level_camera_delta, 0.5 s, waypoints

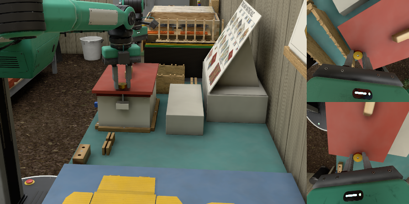R -97 399 1173, 0 100 1, 96 0 29, 27. L -74 399 1468, 0 100 0, -66 0 -75, 27. Base. Camera 1344, 0 36 93, 100 0 0

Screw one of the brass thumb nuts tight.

R500500499500635500474 L499500500501635500494 B500500500
